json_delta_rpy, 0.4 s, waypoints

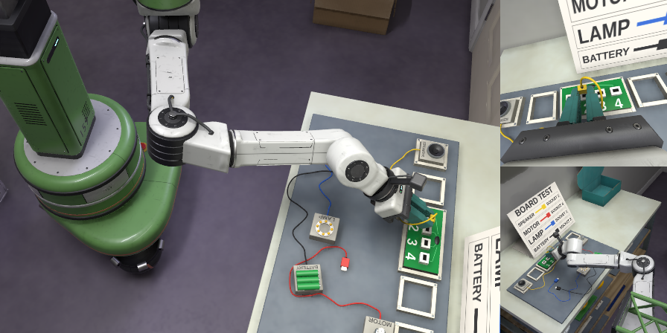R 927 -395 85, 76 -10 -64, -14 -99 0, 15. Camera 652 -948 1075, -8 54 -84, 99 13 -2

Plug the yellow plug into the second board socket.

{"arm": {"position": {"x": 0.3, "y": 0.4, "z": -5.8}, "rotation": {"roll": 0.0, "pitch": 0.0, "yaw": 0.5}, "grip": 0.00}}
